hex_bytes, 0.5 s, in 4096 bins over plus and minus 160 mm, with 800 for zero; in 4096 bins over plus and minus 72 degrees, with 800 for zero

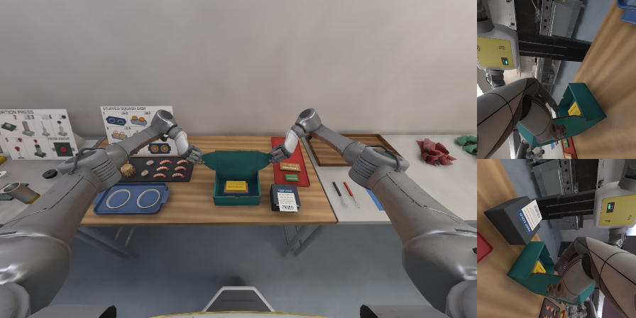R 155 536 528, -70 70 14, -20 0 -98, 17, tips 15 27 134, 17 74 135, 7 47 80, -11 43 71. L -171 537 523, 70 69 16, -22 0 98, 18, tips 15 -27 134, 17 -74 135, 7 -47 80, -11 -43 71. Base. Head 0 46. Camera 1623, 0 72 69, 100 0 0

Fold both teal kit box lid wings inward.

7F980F809800800800E8380C8448028007BA80080080080080080080080D80E7F6800800800E9180A7B37FF7F4830801800800800800800800800800800800800
